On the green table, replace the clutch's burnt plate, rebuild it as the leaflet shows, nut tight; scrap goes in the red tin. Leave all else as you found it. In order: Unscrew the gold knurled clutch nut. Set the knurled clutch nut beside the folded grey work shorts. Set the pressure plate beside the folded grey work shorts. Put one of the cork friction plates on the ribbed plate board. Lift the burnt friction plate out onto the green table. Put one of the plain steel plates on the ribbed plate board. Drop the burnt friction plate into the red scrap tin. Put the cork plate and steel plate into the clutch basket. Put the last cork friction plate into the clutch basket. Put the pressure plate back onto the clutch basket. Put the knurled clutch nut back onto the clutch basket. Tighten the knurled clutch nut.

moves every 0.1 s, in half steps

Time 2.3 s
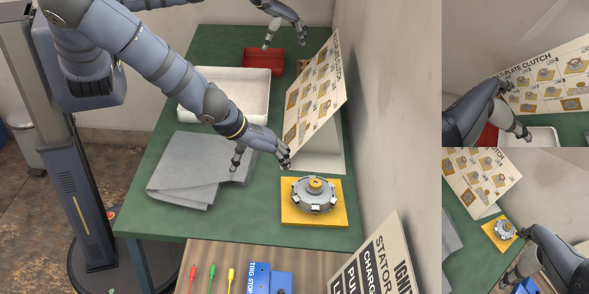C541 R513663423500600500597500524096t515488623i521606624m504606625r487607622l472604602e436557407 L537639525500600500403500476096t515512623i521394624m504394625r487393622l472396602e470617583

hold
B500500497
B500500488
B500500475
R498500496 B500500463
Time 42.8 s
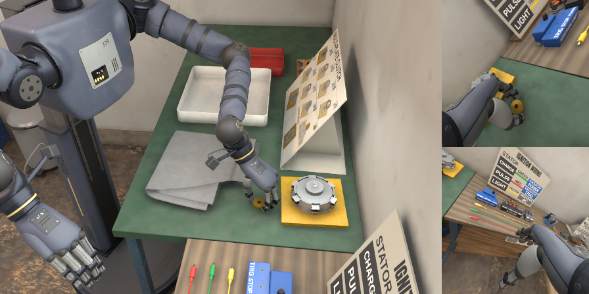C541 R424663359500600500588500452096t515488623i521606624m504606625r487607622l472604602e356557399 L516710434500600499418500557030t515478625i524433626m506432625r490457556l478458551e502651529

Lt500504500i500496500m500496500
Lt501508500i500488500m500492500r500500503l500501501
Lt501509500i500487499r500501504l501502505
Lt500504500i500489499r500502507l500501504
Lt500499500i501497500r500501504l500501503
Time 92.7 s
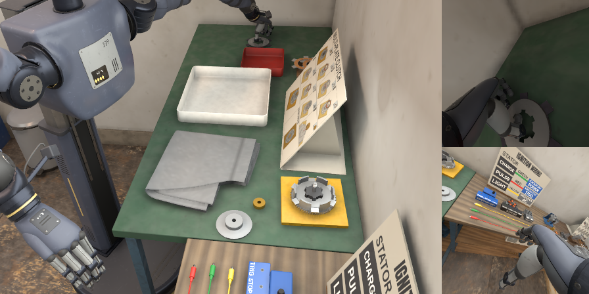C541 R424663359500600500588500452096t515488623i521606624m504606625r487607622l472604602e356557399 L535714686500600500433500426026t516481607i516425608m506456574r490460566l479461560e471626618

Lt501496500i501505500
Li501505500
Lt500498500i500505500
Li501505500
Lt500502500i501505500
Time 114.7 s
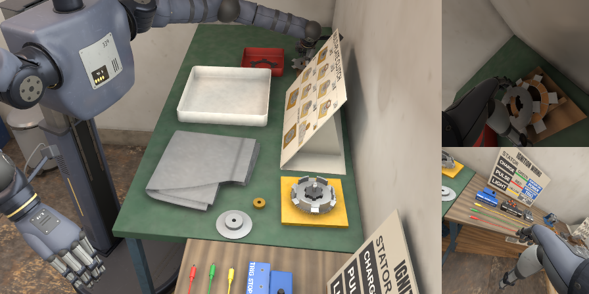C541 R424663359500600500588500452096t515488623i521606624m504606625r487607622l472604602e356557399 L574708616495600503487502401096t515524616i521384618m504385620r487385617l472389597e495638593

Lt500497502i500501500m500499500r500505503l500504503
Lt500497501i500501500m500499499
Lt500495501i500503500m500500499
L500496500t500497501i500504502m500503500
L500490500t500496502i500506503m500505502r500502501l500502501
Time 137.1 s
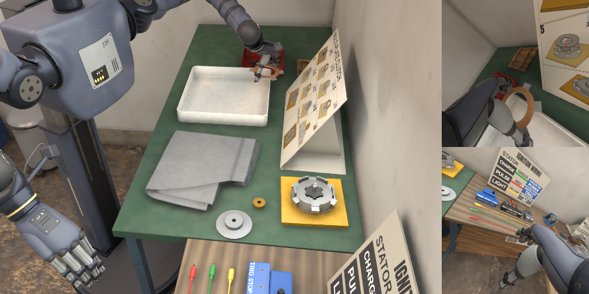C541 R424663359500600500588500452096t515488623i521606624m504606625r487607622l472604602e356557399 L530691572498600505437502422096t515520619i521385619m504386622r488393621l472395602e474623617

L483500390499536502500e546528465
L484500388497536500500e549524457
L487498388498538499500
L486500389500538500500
L485500391499536502500
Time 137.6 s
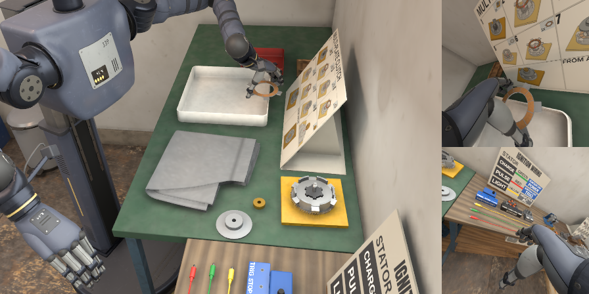C541 R424663359500600500588500452096t515488623i521606624m504606625r487607622l472604602e356557399 L526691543499600505415502448096t515521619i521385619m505386622r488393621l472395602e487631605

L485502391499536502500t500496501i499505502
L486500389500536500500
L484500388498536499500e544522425
L484500388498536499500
L485500391500536500500
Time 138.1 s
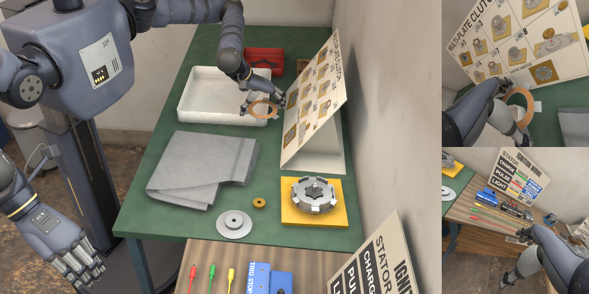C541 R424663359500600500588500452096t515488623i521606624m504606625r487607622l472604602e356557399 L522692513500600505402501479096t515521618i521385619m505386622r488393621l472395602e499639586

L485500391500536500500
L486498389498536499500
L485500391500536500500e523506419
L485500391500538500500e519502418
L489498389498536499500e515502420
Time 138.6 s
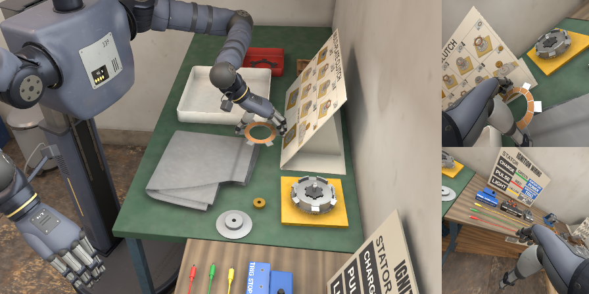C541 R424663359500600500588500452096t515488623i521606624m504606625r487607622l472604602e356557399 L519692483502600505401501513096t515521618i521385619m505386622r488393621l472395602e506642564

L500498393498534499500e510500423
L515498397500534500500
L539498406500530500500m499506502
L560498415498526499500
L576498423498522499500e501488450
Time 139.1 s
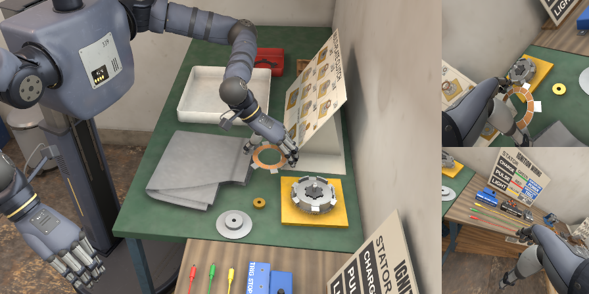C541 R424663359500600500588500452096t515488623i521606624m504606625r487607622l472604602e356557399 L526691456504600505409501541096t515521618i521385619m504386622r488393621l472395602e508641546

L585498432497518500500e500486449
L585496437497516500500e497488449
L578496444498514499500e494492447
L564496454498512499500e493492451
L551498464498510499500
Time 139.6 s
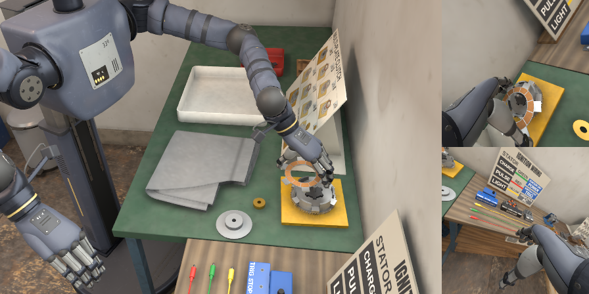C541 R424663359500600500588500452096t515488623i521606624m504606625r487607622l472604602e356557399 L546691440504600505416500555096t515521618i521385619m504386622r488393621l472395602e507638531

L538498474497508498500
L526498483
L515500494498502499500
hold
hold
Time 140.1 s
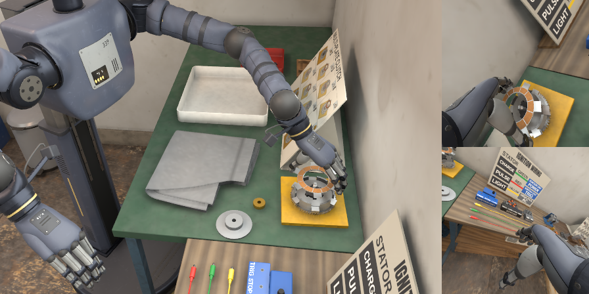C541 R424663359500600500588500452096t515488623i521606624m504606625r487607622l472604602e356557399 L552691436505600504419502558096t515521618i521385619m504386622r488393621l472395602e505638526

Lt498496501i501504502m501506501
hold
L500510500497500500500
L500522500496500502500
L502534501496500502500
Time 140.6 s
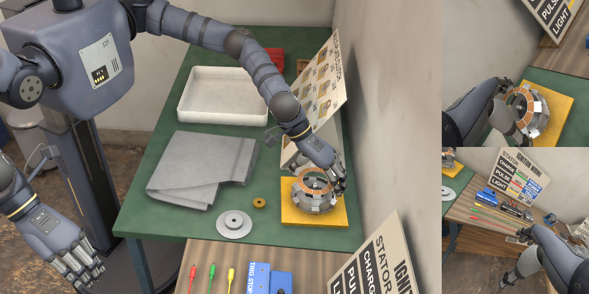C541 R424663359500600500588500452096t515488623i521606624m504606625r487607622l472604602e356557399 L552693436504600502419502558096t515521618i522385619m504386622r488393621l472395602e505639526

L502540501496500502500
L500538500
L500528500
L500520500
L500516500t498497501i499503501m500505501
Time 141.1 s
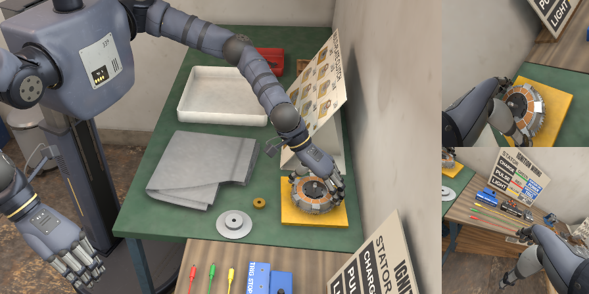C541 R424663359500600500588500452096t515488623i521606624m504606625r487607622l472604602e356557399 L552701436503600500419503558096t515521618i522385619m504386622r488393621l472395602e504644526

L500512500t500499500i500501500m500501500
Lt500501500i500499500m500499500r500499500l500499499
Lt501502499i500498499m500498499r500497499l500498498
Lt501503498i500497498m500497498r500496498l500496497
Lt499504498i500496497m500496497r500495497l500495497
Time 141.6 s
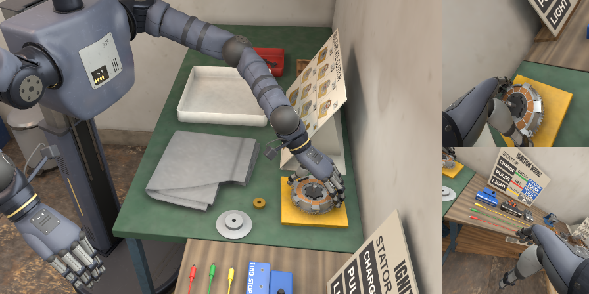C541 R424663359500600500588500452096t515488623i521606624m504606625r487607622l472604602e356557399 L552703436503600500419503558096t516523617i521382618m504384621r488390620l472393600e503644526

Lt498507495i500494495m500492494r500491493l500489492
Lt499504497i500496497m500494495
Li500499498m500497497r500491494
Lt501500500l499496496
L500496500
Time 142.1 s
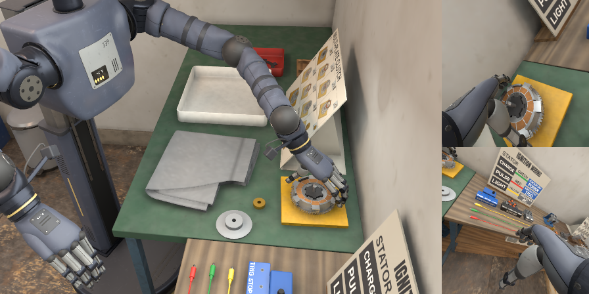C541 R424663359500600500588500452096t515488623i521606624m504606625r487607622l472604602e356557399 L552703436503600500419503558096t515529613i521378613m504377615r487378612l472383593e503644526

L500486500
L500472500
L500456500500500503500e508472506
L502444501501500506500
L502448501
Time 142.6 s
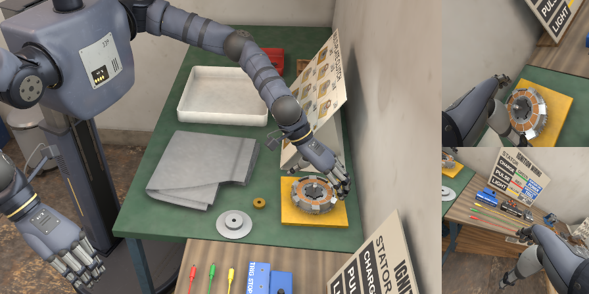C541 R424663359500600500588500452096t515488623i521606624m504606625r487607622l472604602e356557399 L552694436502600500419501558096t515529613i521378613m504377615r487377611l472382592e505640526

L500464500500500503500
L500480500
hold
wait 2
Li500501501
Lt500496503i501504504m500503502r500508503l500499500
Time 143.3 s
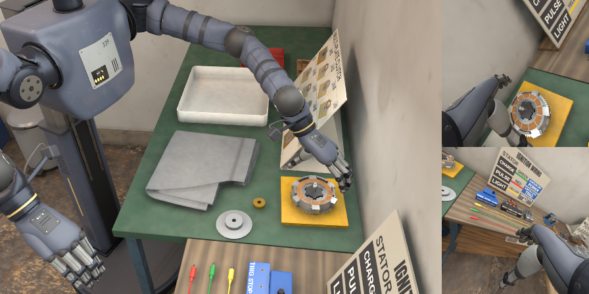C541 R424663359500600500588500452096t515488623i521606624m504606625r487607622l472604602e356557399 L552689436500600500419500558096t515529613i521378613m504377615r487377611l472382592e506637526

Lt500491506i501511508m501508505r500543505l501520512
Lt499486508i502513509m502513508r501575481l505559510
Lt502488507i501513507m502513508r502567456l507574481
Lt503492504i501507503r500534453l506552458
Lt500496501r501508475l502518463
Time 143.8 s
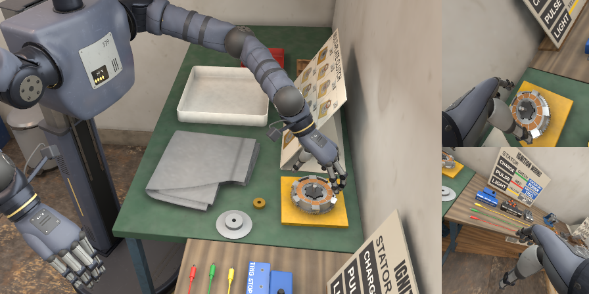C541 R424663359500600500588500452096t515488623i521606624m504606625r487607622l472604602e356557399 L552689436500600500419500558096t517514623i523394624m506392625r489459575l478460578e506637526

Lr501501495l500501484
Lt498500500r501500498l501500495
Ll501499497
Ll501500498
Lr500500499
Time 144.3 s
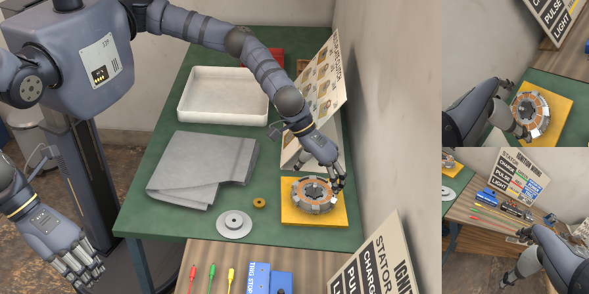C541 R424663359500600500588500452096t515488623i521606624m504606625r487607622l472604602e356557399 L552689436500600500419500558096t515513623i524394624m506393625r490460567l479461560e506637526

L497500500t500494502i500511502m500506500l500500499
L487500497t500488502i500517502m500512500
L472500493500502500500t500488501m500512500
L454498487t500489500i500510500m500512500
L439498480500504500500t500491499i500503499m500511500
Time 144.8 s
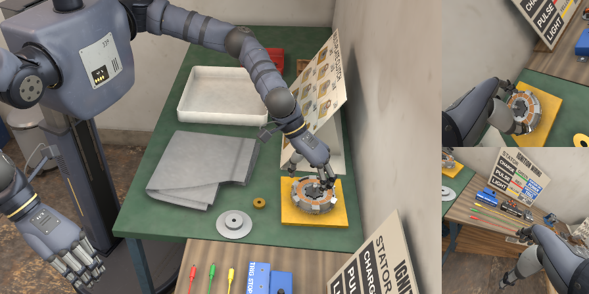C541 R424663359500600500588500452096t515488623i521606624m504606625r487607622l472604602e356557399 L545689434500600500419500559071t515497625i524413626m506409625r490460566l479461560e506638527

L421498473t500496500i500503500m500505500
L408498471499504502500t500495500i500502500m500504500
L404498470499506502500t500496500i500503500r500500499e495500483
L404498470502506501500t500500499i500501500m500501500
L402498469502506501500t500498500i500501500m500502500
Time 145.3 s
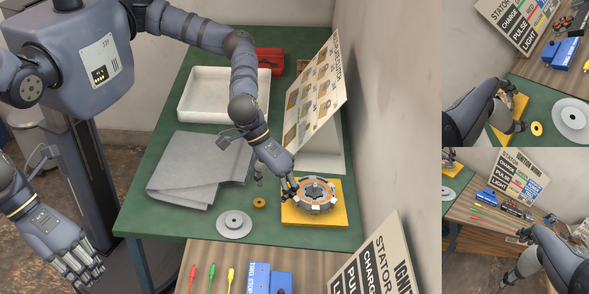C541 R424663359500600500588500452096t515488623i521606624m504606625r487607622l472604602e356557399 L521689425500600500422500563061t515492624i524416625m506415625r490460566l479461559e504639523

L402502469500506500500t500499500i500499500m500501500
L407512469500506500500
L419522474
L441536481502502501500r500500501e483516474
L463544489502502501500
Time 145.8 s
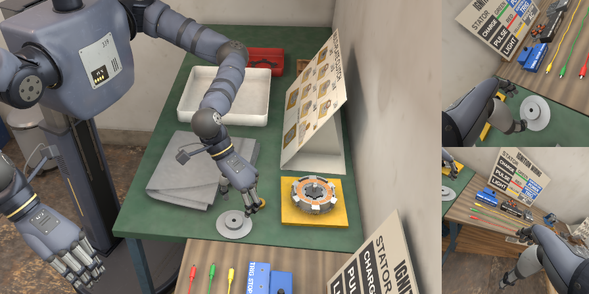C541 R423663359500600500588500452096t515488623i521606624m504606625r487607622l472604602e356557399 L500694418500600501424500565060t515491624i524415625m506416625r490460566l479461559e500643515

L482538496500502500500
L493528499
L497514500
hold
hold
L501510498
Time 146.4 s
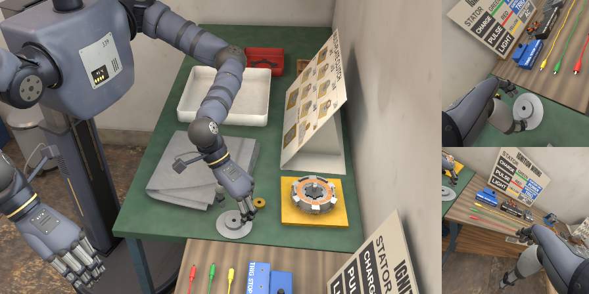C541 R424663359500600500588500452096t515488623i521606624m504606625r487607622l472604602e356557399 L498699418500600500425500566060t515491624i524415625m506416625r490460566l479461559e498646514

L501524498
L500532500
L502532501
L502526501
L500520500
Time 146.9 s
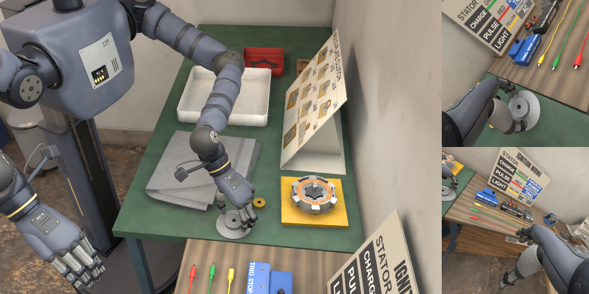C541 R424663359500600500588500452096t515488623i521606624m504606625r487607622l472604602e356557399 L499707418500600501425500566060t515491624i524415625m506416625r490460566l479461559e497650514

L500512500
hold
hold
Lt500496500i500504500m500504500
Lt500495500i500505500m500505500
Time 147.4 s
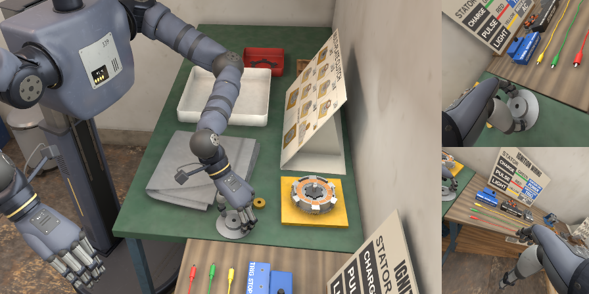C541 R424663359500600500588500452096t515488623i521606624m504606625r487607622l472604602e356557399 L499708418500600501425500566056t515489624i524417625m506418625r490460566l479461559e496651513

Lt500495500i500505500m500505500
Lt500496500i500505500m500505500
Lt500496500i500505500m500505500
Lt500496500i500505500m500505500
Lt500501500i500505500m500505500
Lt500502500i500505500m500501500
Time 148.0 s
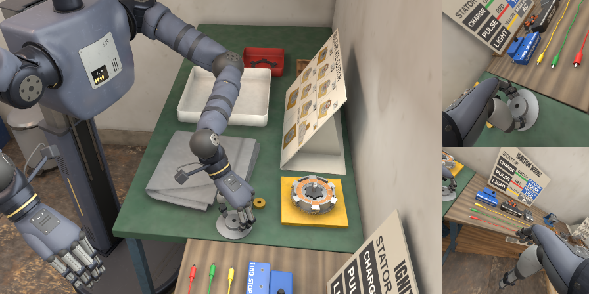C541 R424663359500600500588500452096t515488623i521606624m504606625r487607622l472604602e356557399 L499708418500600500425500566044t515485624i524426626m506426626r490460566l479461559e496651514

Lt500496500i500501500m500502500r500500499
L499500502t501487498i500502499m500503498r500500498l500500498
Lt501480497i499505499m500507498r500500497
Li499507499m500508498r500500497l501500497
L500498500t501483497i499509498m500510497r500500497
L500492500t501483497r500500497l501499498
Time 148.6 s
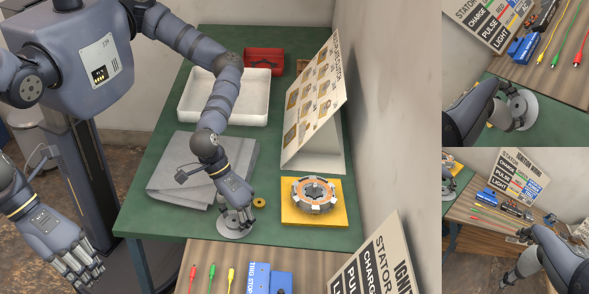C541 R424663359500600500588500452096t515488623i521606624m504606625r487607622l472604602e356557399 L499708418500600500425500566041t515482624i524426625m506426625r490460563l479461556e496651514

L500484500r500500497l500500498
L500474500r500500497l500500498e508480499
L500468500
L500470500i499508499r500499497l500499498
L500478500
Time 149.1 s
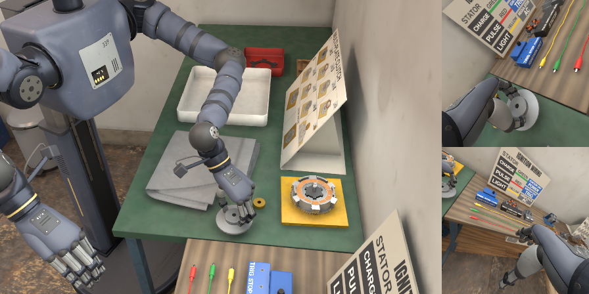C541 R424663359500600500588500452096t515488623i521606624m504606625r487607622l472604602e356557399 L499702418500600500425500566041t515482624i524427625m507426625r490460559l479460553e498647513

L499488502
Lr499499499l500499498
L500498500
hold
L500496500m499509498r500498499
L500486500
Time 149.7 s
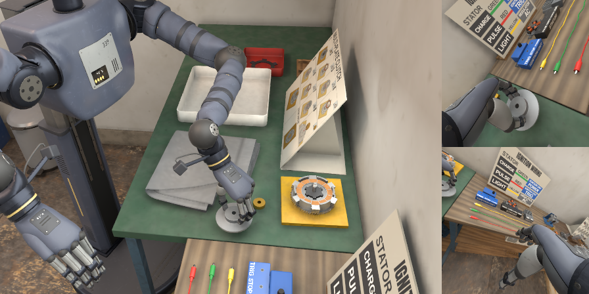C541 R424663359500600500588500452096t515488623i521606624m504606625r487607622l472604602e356557399 L499700418500600500425500566041t515482624i524426625m506426625r490458556l478458551e498646513

L502472501
L508458503
L519450508
L544454515500496500500
L571462523500494500500
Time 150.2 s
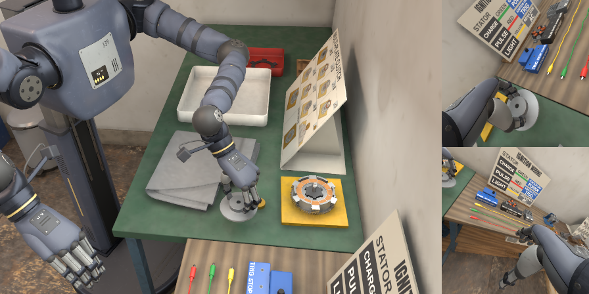C541 R423663359500600500588500452096t515488623i521606624m504606625r487607622l472604602e356557399 L503690419500600500424500565041t515482624i524426625m506426625r490457556l478458551e501642516

L589478530500494500500e520480536
L599488535500494500500e520480536
L602494535500494500500
L604496534499494502500
L602496532500494500500
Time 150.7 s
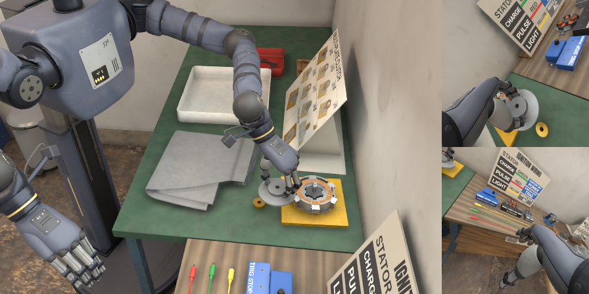C541 R424663359500600500588500452096t515488623i521606624m504606625r487607622l472604602e356557399 L529687428499600500421499561041t515482624i524426625m506426625r490457556l478458551e505638524

L598496534500494500500
L586496530498494499500
L573496524
L552498518
L534498512500498500500
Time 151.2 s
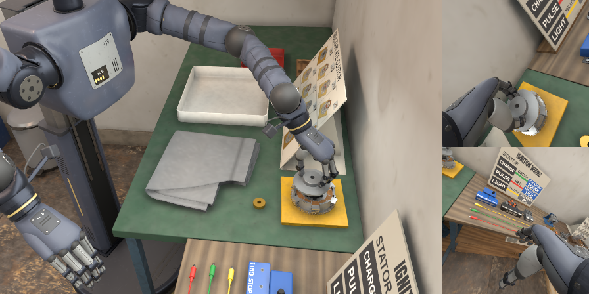C541 R424663359500600500588500452096t515488623i521606624m504606625r487607622l472604602e356557399 L550687435500600500418500558041t515482624i524426625m506426625r490457556l478458551e506637527

L516498505
hold
L498498499500500497500
hold
L499500502
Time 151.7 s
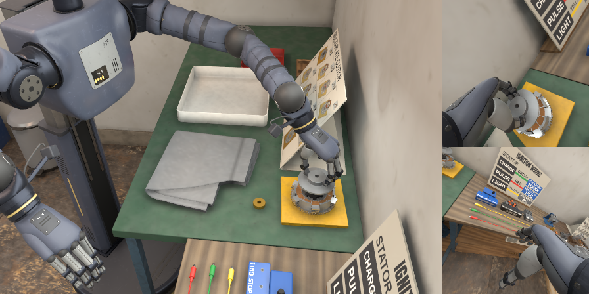C541 R424663359500600500588500452096t515488623i521606624m504606625r487607622l472604602e356557399 L553687436500600500418500557041t515482624i524426625m506426625r490457556l478458551e506637527

hold
L499506502
L498514503
L498520503
L499522502e500502500
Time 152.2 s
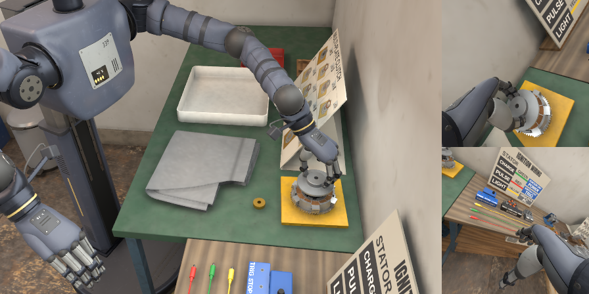C541 R424663359500600500588500452096t515488623i521606624m504606625r487607622l472604602e356557399 L552689436500600500418500557041t515482624i524426625m506426625r490457556l478458551e506638527

L500526500
L500528500t500483496i499509498
L500526500
L499520502t500487498i499507499m501507498
L499510502t500495500i500502500m500502500
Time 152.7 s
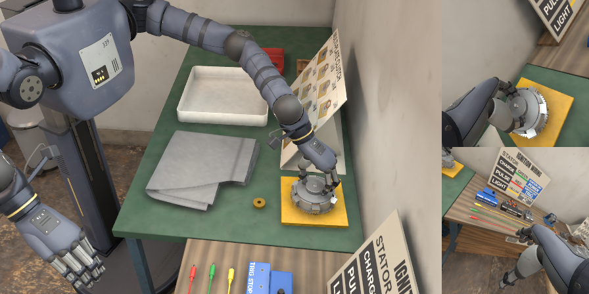C541 R424663359500600500588500452096t515488623i521606624m504606625r487607622l472604602e356557399 L552696436500600500418500557041t515482624i524427625m506426625r490457556l478458551e505641526

Lt501501500i500499500m500499500
Lt501502500i500498500m499498500
Lt500503500i500497500m500497500
Lt500504500i500496500m500496500
Lt500507500i500491500m500490500r500500503l500501503
